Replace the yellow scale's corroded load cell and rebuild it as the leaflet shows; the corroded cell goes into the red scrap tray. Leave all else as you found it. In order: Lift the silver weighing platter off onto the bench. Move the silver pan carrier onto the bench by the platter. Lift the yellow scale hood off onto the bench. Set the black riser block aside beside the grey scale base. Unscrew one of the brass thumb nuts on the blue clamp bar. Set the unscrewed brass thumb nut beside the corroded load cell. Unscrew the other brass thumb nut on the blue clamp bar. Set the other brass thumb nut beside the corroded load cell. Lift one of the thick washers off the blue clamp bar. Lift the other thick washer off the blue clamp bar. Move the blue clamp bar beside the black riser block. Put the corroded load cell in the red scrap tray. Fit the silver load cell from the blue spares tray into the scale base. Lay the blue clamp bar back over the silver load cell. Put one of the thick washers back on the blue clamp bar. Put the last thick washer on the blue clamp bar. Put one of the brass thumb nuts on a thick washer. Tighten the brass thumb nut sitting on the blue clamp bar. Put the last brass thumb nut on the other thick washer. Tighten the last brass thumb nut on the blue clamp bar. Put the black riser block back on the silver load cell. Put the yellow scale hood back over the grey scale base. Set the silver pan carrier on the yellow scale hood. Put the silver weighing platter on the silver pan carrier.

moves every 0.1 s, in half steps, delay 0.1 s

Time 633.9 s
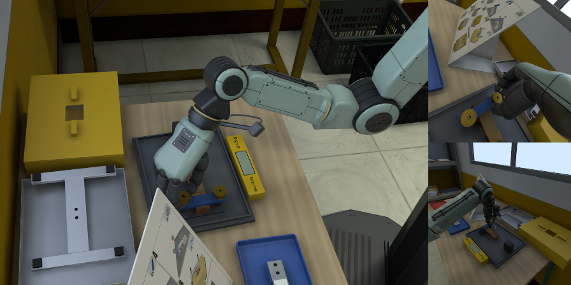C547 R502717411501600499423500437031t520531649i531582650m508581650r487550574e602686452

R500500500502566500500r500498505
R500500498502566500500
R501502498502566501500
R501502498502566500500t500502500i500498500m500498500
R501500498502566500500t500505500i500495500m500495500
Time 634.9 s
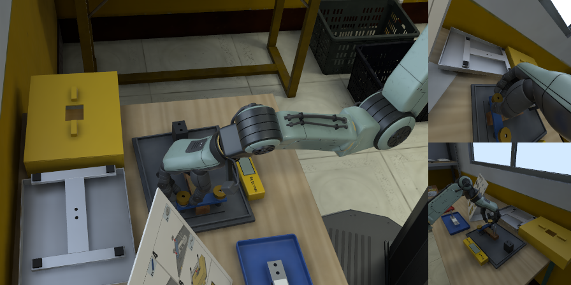C547 R502717411500600499407500538023t519534649i531576650m508577650r487548579e605686442

Rt502517495i499493498m500493497
R500500500502500500500t501512497i499494499m500494498r500500497
Rr500500497
Rt501511497r500500497
R500500500500486500500r500501497
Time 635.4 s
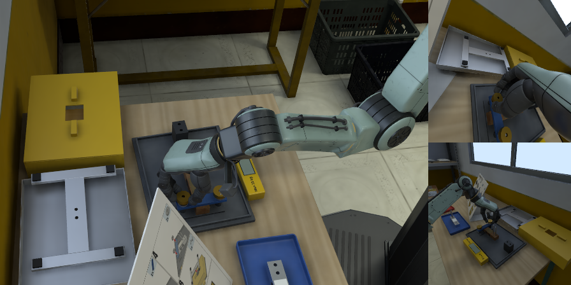C547 R502717411500600500408500538020t519536648i531575650m508575649r487548573e604686442

R500500500500460500500m500495498r500501497
R500500502500440500500r500501497
R500500502498432500500t501513497i499494498r500501497
R499500502498432500500t501515496i499493497m499493497
R498500500500434500500t501516495i499492497r500501498
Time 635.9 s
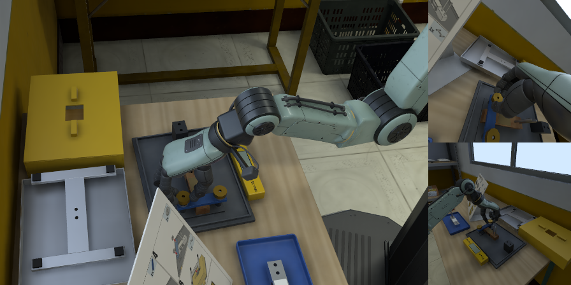C547 R502717411500600500401500486020t520536648i531575650m508575649r487550569e608688448

R498500500500434500500r500502499
R499500502498434500500
R499500502498434500500
R498500500498432499500
R498500500500430498500
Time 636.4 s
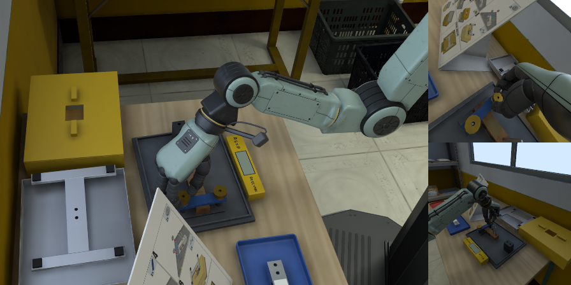C547 R502717411500600500430500429019t520537648i531575649m507575649r487552568e600685452

R498500500500426500500
R498500500498422500500
R498500500500420498500
R498500500500418498500
R498500500500416498500
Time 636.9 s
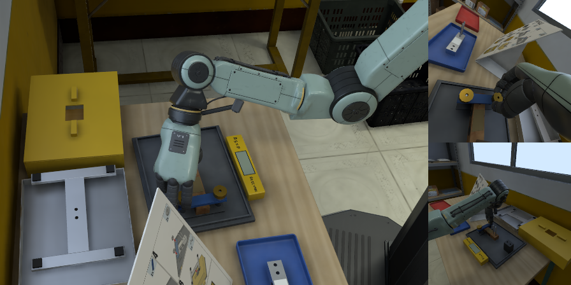C547 R502717411499600499497499400019t520537648i531575649m507575649r487552568e581676452

R498500500500416498500
R500500498500418498500t500513497i498493498m500495498
R500498500502440500500t500505499i499497499m500498499
R500498500502472500500t500499500i500501500m500501500
R500498500501516498500
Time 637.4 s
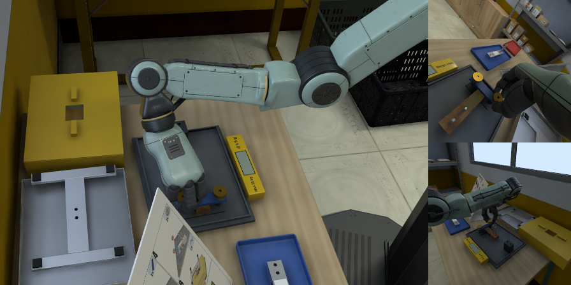C547 R502717411500600499554499416021t520536648i531577650m507576649r487552568e566663448

R500498502501558498500t500499500
R500500502500578500500i500501500m500501500
R502500501500582500500t500498500i500502500m500502500
R502500501500582500500t500497500i500503500m500503500
R502500500500582500500t500498500m500503500
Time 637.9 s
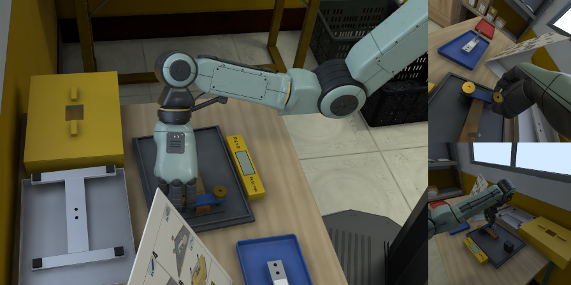C547 R502716412501600500488500401026t520533648i532580650m507578649r487552568e583677453

R502502500500580500500m500501500
R502502500500576502500m500501500r500498504
R502502500500574502500t500499500m501501500r500499506
R502500500500572500500i499501500m501502500r500499506
R502502500502568500500t500498500r500499506
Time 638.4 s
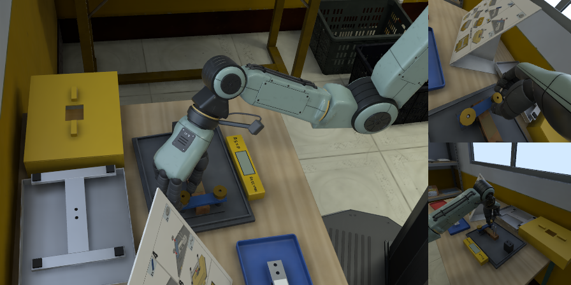C547 R502716411501600499424500435030t520532648i531581650m508581649r487551573e601686452

R501502498502566501500r500498505
R501502498502566501500r500498505
R502500500502566500500
R502502500502566500500i500499500
R500502498502566500500t500503500i500496500m500496500
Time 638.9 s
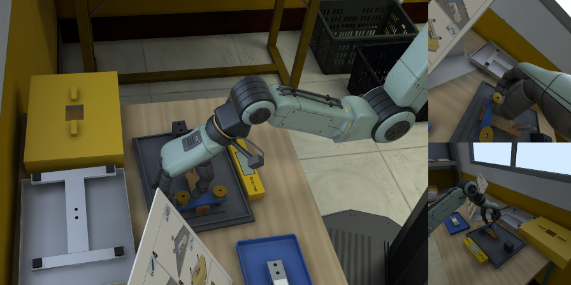C547 R502716411500600498400500493032t520531648i531582650m508582649r487548580e608688448

R500502498502566500500
R500502498504560499500i500496500
R501500498504540499500t500503500i500496500m500496500
R502500500502512500500i500496500
R500502502502472500500t500499500i500499500m500501500
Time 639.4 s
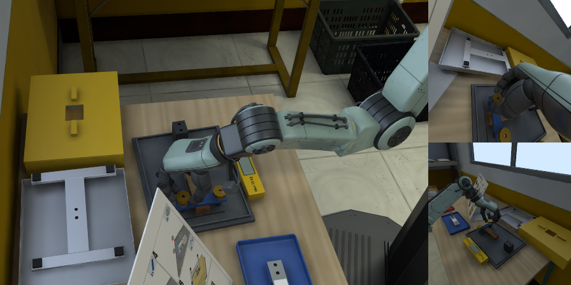C547 R502716411500600499406500535023t520534648i531577650m508576649r487548580e605686443

R500502502502442500500t500506499i499497499m500499499r500500498
R500500502500432500500t501513497i499494498m500496498r500500496
R500500500500432500500t501516496i499492498m499493498
R500500500500434500500i499492498r500500496
R499500502498432500500t498515496i499491498m500492498r500500497
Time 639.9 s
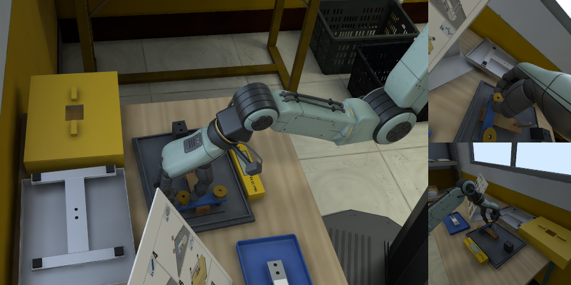C547 R502717411500600500403500476020t523536648i531576650m507575649r487548575e607688449

R499500502498432500500i499490497r500500497
R498500500498432500500t494515495m500495498r500501497
R498500500500430498500t492515495r500501497
R500500500500430498500
R500498498498432500500m501498499r500501497
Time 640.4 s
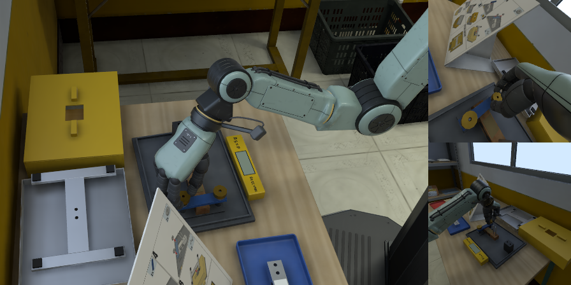C547 R502717412500600500437500422018t524537648i531577650m507571648r487549571e598685452

R501498498498450500500
R501498498500472498500t491515496i498488497r500501498
R505494497500488498500t498514496i498486496m501500500r500502499
R507490496
R507490496t501514496i498484495m501499500
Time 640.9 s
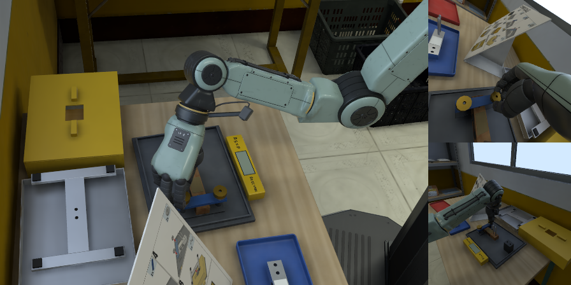C547 R501716412500600499459499409017t518538648i531578651m508571648r487552568e592682453

hold
hold
Rt505513497i497487497r500500499
Rt506515496i497487496m500497499
Rt507515496
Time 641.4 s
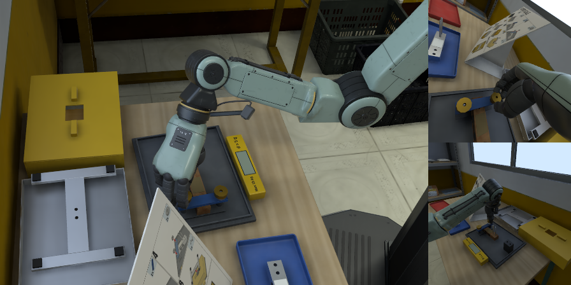C547 R502715411500600499459499409016t515538648i532576651m508571648r487552567e592682453

Rt506511497i497490496m500499500
Rt506509498i498491497m500500501
Rt506510498i498489497
Rt506514497i498486496m500498500
Rt506514496
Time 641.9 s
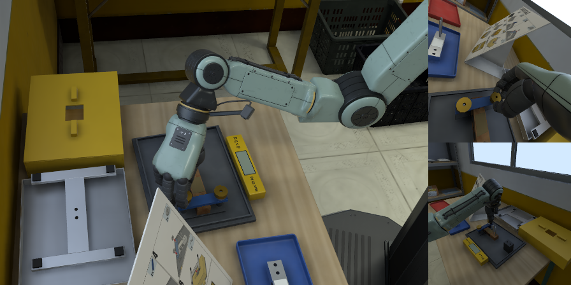C547 R502715411500600499459499409017t517538648i532576651m508571649r487552567e591682453

Ri497487496
Rt506512497i497488497m500499500
Rt506510498i497489497m500500501
R502502500t506509498
R502504500t504507498i498491497m500501500
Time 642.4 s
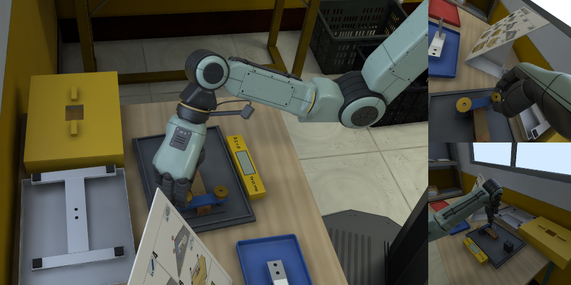C547 R502715411500600499459499409017t519537648i531577651m508571649r487552567e591682453

R502504500t501503499i500497499m500500499
Rt499501500i501500500
Rt499500500i500501500m500501500
Ri500501500
Rt500500499i500501500m500502501
